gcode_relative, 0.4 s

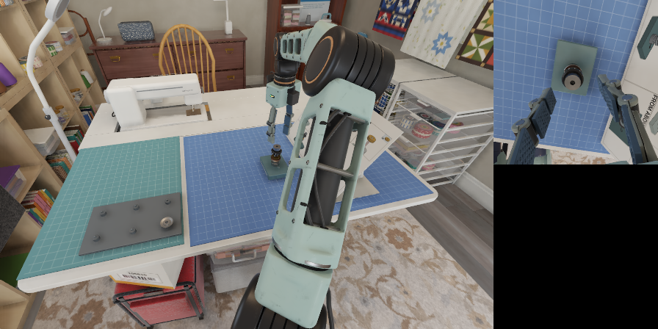R 455 -410 169, 0 -1 -100, 6 -100 1, 64. Base. Camera -13 84 614, 60 -45 -66, -60 -80 0

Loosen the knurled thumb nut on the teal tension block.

G91 G1 X-2.2 Y4.7 Z-27.5 A-0.2 B-0.4 C-9.9 S40.4
